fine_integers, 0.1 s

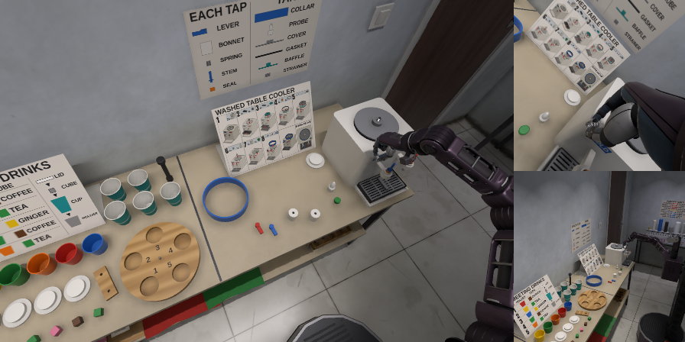R 607 -267 277, 1 0 -100, 99 13 1, 4, tips 14 26 105, 13 48 105, 6 37 55, -8 35 50, -18 34 45. Base. Camera 307 320 988, 48 -23 -85, -40 -91 2
60746,-26671,27719,20733,23565,95,419,1379,2607,10470,1348,4825,10548,554,3747,5543,-831,3475,4971,-1827,3433,4532,0,0,0

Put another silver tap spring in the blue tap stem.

58843,-31707,30441,19296,24839,-9,0,1385,3405,10269,1463,4144,10374,550,3743,5527,-837,3485,4944,-1776,3352,4606,-3,5,0
